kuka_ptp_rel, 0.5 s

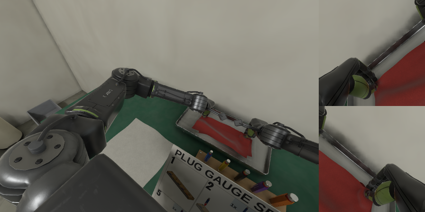R joints 88 25 -117 86 37 -48 88, 608 -90 35, 14 1 -99, 99 10 14, 0, tips 16 34 124, 21 49 125, 4 47 126, -12 47 122, -28 49 110. L joints 77 32 -101 88 33 -53 76, 604 120 30, 13 0 -99, -99 8 -13, 0, tips 16 -38 123, 21 -53 125, 4 -49 126, -13 -47 122, -28 -49 109. Torso joints 462. Base. Camera 89 48 581, 55 41 -73, 60 -80 0

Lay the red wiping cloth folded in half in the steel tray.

R: PTP_REL {A1 -0.01, A2 0.85, A3 -0.02, A4 -0.03, A5 0.02, A6 0.66, A7 -0.59}
R: SET_thumb({thumb_x 4.0, thumb_y 30.2, thumb_z -16.9})
R: SET_index({index_x -1.8, index_y -16.9, index_z -10.0})
R: SET_middle({middle_x 0.6, middle_y -8.7, middle_z -5.5})
L: PTP_REL {A1 -0.04, A2 -1.11, A3 0.24, A4 -0.75, A5 0.17, A6 -0.42, A7 -0.01}
L: SET_thumb({thumb_x 4.3, thumb_y -29.2, thumb_z -16.8})
L: SET_index({index_x -1.4, index_y 16.7, index_z -8.5})
L: SET_middle({middle_x 0.8, middle_y 8.6, middle_z -5.3})
